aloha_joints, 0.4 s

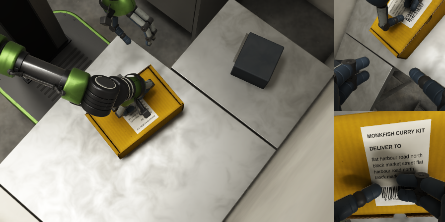R joints -21 8 69 41 -60 104, 485 5 853, 2 3 -100, -17 -99 -3, 20, tips 0 -19 129, 12 18 130, -12 18 131. L joints -11 -23 114 19 -88 24, 398 126 952, 63 -11 -77, -74 -39 -56, 59, tips 0 39 146, 12 -38 147, -12 -38 147. Torso joints 808. Base. Camera 765 -190 2030, -16 19 -97, 76 65 1
[-0.190, -0.395, 1.998, 0.329, -1.528, 0.426, 0.47, 0.000, 0.039, 0.146, 0.012, -0.038, 0.147, -0.012, -0.038, 0.147, -0.364, 0.142, 1.212, 0.721, -1.046, 1.821, 0.16, 0.000, -0.019, 0.129, 0.012, 0.018, 0.130, -0.012, 0.018, 0.131, 0.808, 0.000, 0.000, 0.000]

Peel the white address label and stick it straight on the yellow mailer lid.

[-0.189, -0.392, 1.997, 0.329, -1.531, 0.426, 0.48, 0.000, 0.039, 0.146, 0.012, -0.037, 0.147, -0.012, -0.037, 0.146, -0.322, 0.246, 1.060, 0.739, -1.039, 1.755, 0.20, 0.000, -0.024, 0.133, 0.012, 0.018, 0.130, -0.012, 0.018, 0.132, 0.807, 0.000, 0.000, -0.001]
